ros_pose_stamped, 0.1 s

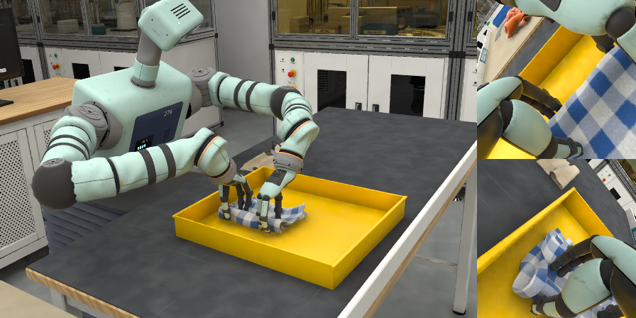R 506 -119 776, 0 0 -100, 4 100 0, 42, tips 13 14 106, 17 67 107, 3 69 107. L 604 -124 776, 0 0 -100, 5 100 0, 40, tips 13 -12 106, 18 -63 108, 2 -66 108. Base. Camera 1144 -993 1289, -54 77 -34, 82 56 -5
right_pose: {position: {x: 0.5056, y: -0.1189, z: 0.7758}, orientation: {x: 0.021, y: 1.000, z: 0.001, w: 0.001}}
right_gripper: {position: 0.0420}
right_thumb: {thumb_x: 0.0127, thumb_y: 0.0136, thumb_z: 0.1059}
right_index: {index_x: 0.0174, index_y: 0.0673, index_z: 0.1068}
right_middle: {middle_x: 0.0032, middle_y: 0.0690, middle_z: 0.1067}
left_pose: {position: {x: 0.6043, y: -0.1243, z: 0.7756}, orientation: {x: -0.023, y: -1.000, z: -0.001, w: 0.001}}
left_gripper: {position: 0.0397}
left_thumb: {thumb_x: 0.0129, thumb_y: -0.0121, thumb_z: 0.1056}
left_index: {index_x: 0.0184, index_y: -0.0625, index_z: 0.1080}
left_middle: {middle_x: 0.0020, middle_y: -0.0663, middle_z: 0.1082}
base: {forward: 0.0000, left: 0.0000, turn_left: 0.000}

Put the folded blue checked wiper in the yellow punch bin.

right_pose: {position: {x: 0.5051, y: -0.1245, z: 0.7771}, orientation: {x: 0.021, y: 1.000, z: 0.001, w: 0.000}}
right_gripper: {position: 0.0723}
right_thumb: {thumb_x: 0.0127, thumb_y: -0.0034, thumb_z: 0.1039}
right_index: {index_x: 0.0174, index_y: 0.0813, index_z: 0.1048}
right_middle: {middle_x: 0.0032, middle_y: 0.0810, middle_z: 0.1047}
left_pose: {position: {x: 0.6041, y: -0.1301, z: 0.7768}, orientation: {x: -0.022, y: -1.000, z: 0.000, w: 0.000}}
left_gripper: {position: 0.0714}
left_thumb: {thumb_x: 0.0129, thumb_y: 0.0029, thumb_z: 0.1046}
left_index: {index_x: 0.0174, index_y: -0.0815, index_z: 0.1050}
left_middle: {middle_x: 0.0030, middle_y: -0.0813, middle_z: 0.1052}
